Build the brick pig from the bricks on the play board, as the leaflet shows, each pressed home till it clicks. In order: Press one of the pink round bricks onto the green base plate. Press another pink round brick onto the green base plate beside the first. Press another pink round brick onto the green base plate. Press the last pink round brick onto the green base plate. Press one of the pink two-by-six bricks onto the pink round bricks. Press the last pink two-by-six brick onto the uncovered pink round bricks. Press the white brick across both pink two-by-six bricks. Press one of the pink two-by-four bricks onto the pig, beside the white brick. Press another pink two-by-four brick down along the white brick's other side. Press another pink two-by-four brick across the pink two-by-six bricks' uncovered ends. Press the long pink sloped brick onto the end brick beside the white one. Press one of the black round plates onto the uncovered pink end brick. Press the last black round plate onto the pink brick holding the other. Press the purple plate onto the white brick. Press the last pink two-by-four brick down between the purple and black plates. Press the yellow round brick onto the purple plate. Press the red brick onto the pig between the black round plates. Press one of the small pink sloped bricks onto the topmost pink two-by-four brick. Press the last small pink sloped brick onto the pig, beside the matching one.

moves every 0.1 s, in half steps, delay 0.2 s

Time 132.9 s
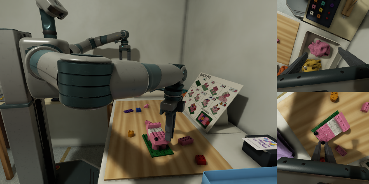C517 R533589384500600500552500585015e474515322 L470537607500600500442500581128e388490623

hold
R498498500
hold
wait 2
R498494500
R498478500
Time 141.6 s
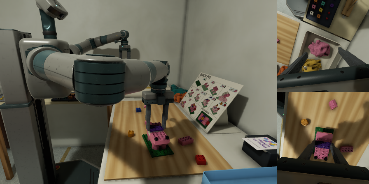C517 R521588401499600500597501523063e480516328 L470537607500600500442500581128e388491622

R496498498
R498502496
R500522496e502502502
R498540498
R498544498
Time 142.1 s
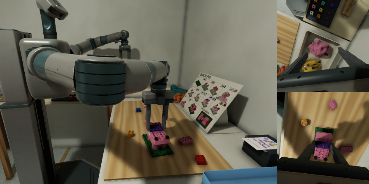C517 R521588401500600500597500523063e479516327 L470537607500600500442500581128e388491622

R498536498
R498520498
R498506496
R498504496
R498502496
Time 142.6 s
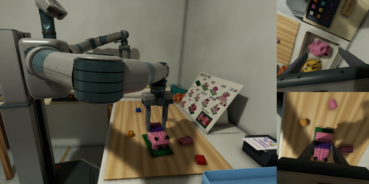C517 R521589402501600500597499523063e480516328 L470537608500600500442500581128e389491622

hold
hold
hold
hold
R498500498500500500510
hold
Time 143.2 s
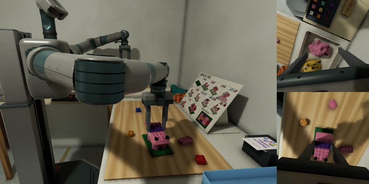C517 R521589402500600500597500523063e479516327 L470537607500600500442500581128e388491622

hold
R498494500
R498480500
R500466500
R500454498
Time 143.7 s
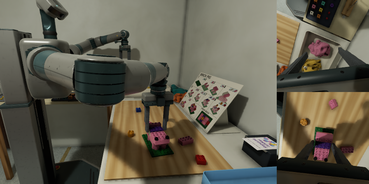C517 R521589401500600500597500523073e479515327 L470537607500600500442500581128e388491622

R502450498
R514456498500498500500
R534466499500496500509
R562482500500492500500
R590496499500488500500
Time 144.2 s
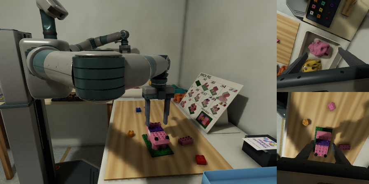C517 R523580401500600500597500523078e480512328 L470537607500600500442500581128e388491622

R610510498500486500500e548500554
R622524498500484500500e552502562
R618544498500484498500
R604560497500486498500
R580570497500488498500
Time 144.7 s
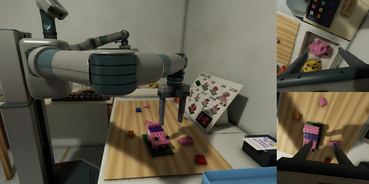C517 R543581401499600500595501532082e489513338 L470537607500600500442500581128e388491622

R556566496
R530548497
R512524498498498496500
hold
hold
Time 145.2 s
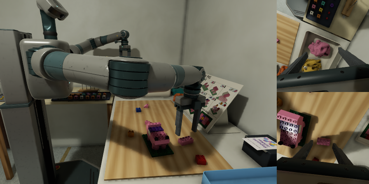C517 R557593401499600500593501538082e493518345 L470537607500600500442500581128e388491622

hold
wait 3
R500500498
hold
hold
R498498498
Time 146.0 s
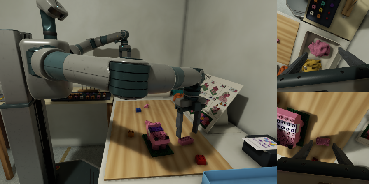C517 R557594401500600500592500538082e493518345 L470537607500600500442500581128e388491622

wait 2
R498516500
R496534500
R496548500
R498546500
R498532500
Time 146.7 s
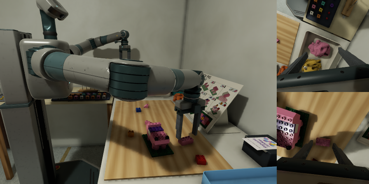C517 R557598401500600499592500538082e494520345 L470537607500600500442500581128e388491622

R498514500502500500468
hold
hold
R498498498500500500500
hold
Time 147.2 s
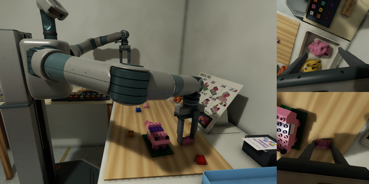C517 R557603401500600500592500538062e493522345 L470537607500600500442500581128e388491622

hold
R500472500
R500444500
R498414500
R496398498
R498392498
R496398498
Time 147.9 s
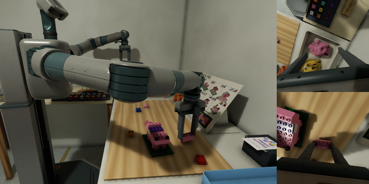C517 R557594401500600500592500538062e493517344 L470537607500600500442500581128e388491622

R484418495500502500500e496462494
R466440487500506500500
R439462476500510500500
R413480469500512502500
R395494461500514502500
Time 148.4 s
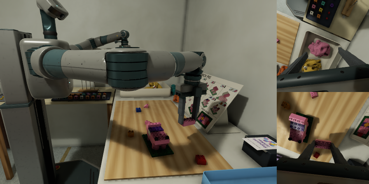C517 R554576400501600500593500537062e490510340 L470537607500600500442500581128e388491623

R385504460500516502500
R387512460500516502500
R399516465500514502500
R421516473500510502500
R445514482500508502500
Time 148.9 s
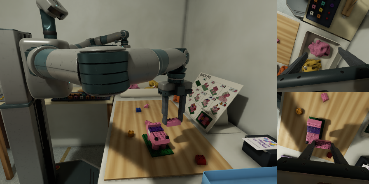C517 R533576392501600500596499527062e477512325 L470537607500600500442500581128e388491623

R470510489
hold
hold
hold
hold
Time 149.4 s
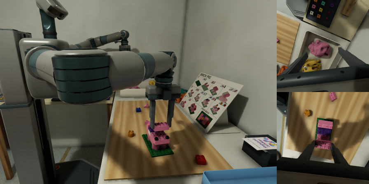C517 R524578389500600500597500522062e473513321 L470537607500600500442500581128e388491623

R496522502e500500500
R496542504
R498548504
R502536502
R500520500
hold
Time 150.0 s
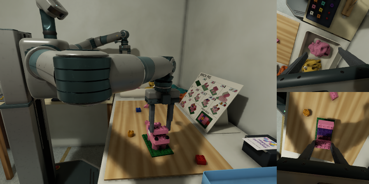C517 R524584390500600499597501522062e473514322 L470537607500600500442500581128e388491623

R494504494
R494504492
R498500494
R504498496
R502498498
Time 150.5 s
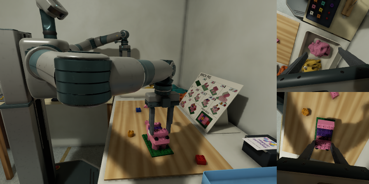C517 R524586389500600500597500522062e473514321 L470537607500600500442500581128e388491623

R498502500
R496522502
R496540500
R496544500
R496536500
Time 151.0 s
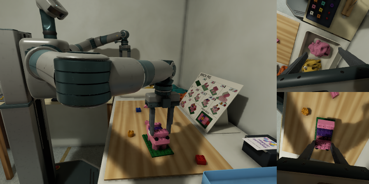C517 R524586389500600499597500522062e473515322 L470537607500600500442500581128e388491622

R496522500
R496510500
R496506500502500502500
hold
hold
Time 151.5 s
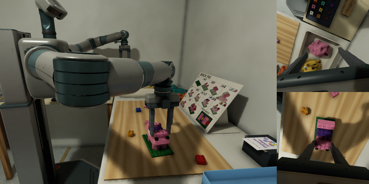C517 R524587389501600499597499522062e473515321 L470537607500600500442500581128e389491622

hold
hold
hold
R496502502500500502510
R496500502
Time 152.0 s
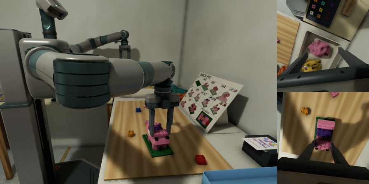C517 R524587389501600500597499522062e473515321 L470537607500600500442500581128e388491622

R498496500
R498490500
R498470498
R496450500
R484438511500504500500
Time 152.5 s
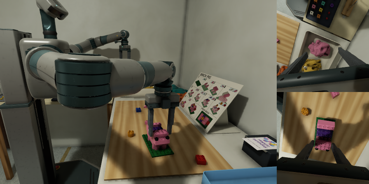C517 R524586389500600500597500522072e473515322 L470537607500600500442500581128e388491623

R467438525500510500478
R441446544500518500500e506476506
R418460561500526500500
R398476575500534500500
R389494584500536500500
